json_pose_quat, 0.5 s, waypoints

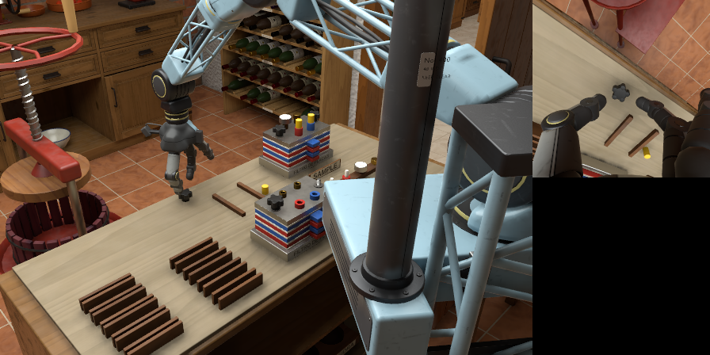R 719 496 77, -1 -1 -100, 93 -37 0, 50, tips 0 -38 176, 30 125 157, 0 36 178, -30 124 157. Base. Camera -529 393 810, 86 -8 -51, -10 -99 -1
{"arm": {"position": [0.719, 0.496, 0.077], "rotation": [0.001, 0.827, 0.562, -0.004], "gripper": 0.050, "thumb": [0.000, -0.038, 0.176], "index": [0.030, 0.125, 0.157], "middle": [0.000, 0.036, 0.178], "ring": [-0.030, 0.124, 0.157]}, "base": [0.000, 0.000, 0.000]}

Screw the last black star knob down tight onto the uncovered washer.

{"arm": {"position": [0.719, 0.496, 0.041], "rotation": [0.001, 0.831, 0.557, -0.002], "thumb": [0.000, -0.037, 0.176], "index": [0.030, 0.124, 0.157], "ring": [-0.030, 0.125, 0.157]}}
